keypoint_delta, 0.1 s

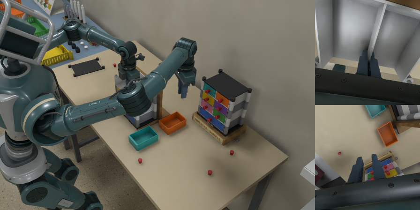R 113 790 974, 0 100 0, -32 0 95, 20. L -113 911 1147, 0 100 0, 60 0 -80, 2. Base. Camera 1088, 1 66 75, 100 -2 0

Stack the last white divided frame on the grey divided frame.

R500500500 L499502500511500486489500514 B500500500
